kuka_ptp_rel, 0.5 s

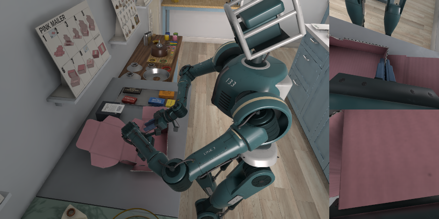R joints 47 37 -89 118 -8 -81 91, 460 -109 54, 82 -1 -57, 1 100 0, 28. L joints 62 24 -78 80 92 -105 56, 385 107 54, -54 2 -84, 2 100 0, 2. Torso joints 420. Base. Camera 338 769 869, 2 -78 -62, -100 -3 0

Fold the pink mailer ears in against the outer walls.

R: PTP_REL {A1 -0.81, A2 0.84, A3 -0.29, A4 -1.73, A5 -1.01, A6 2.51, A7 0.78}
L: PTP_REL {A1 0.86, A2 -0.99, A3 -1.25, A4 -3.25, A5 2.23, A6 -0.38, A7 -1.90}
L: GRIP(0.5)
